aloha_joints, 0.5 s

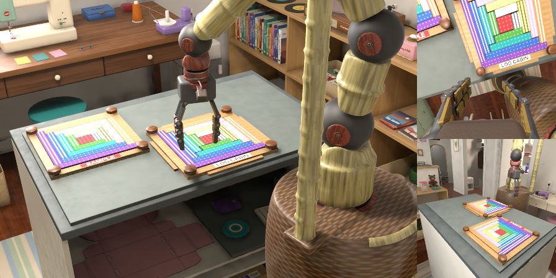R joints -23 -12 31 117 1 43 50, 382 157 139, 1 1 -100, -45 -89 -2, 80. Torso joints 213. Base. Camera -697 990 920, 68 -54 -50, -64 -77 -3
[-0.409, -0.204, 0.534, 2.044, 0.011, 0.752, 0.872, 0.60, 0.213, 0.000, 0.000, 0.000]

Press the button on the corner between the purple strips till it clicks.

[-0.406, -0.274, 0.478, 2.064, 0.009, 0.867, 0.871, 0.60, 0.213, 0.000, 0.000, 0.000]
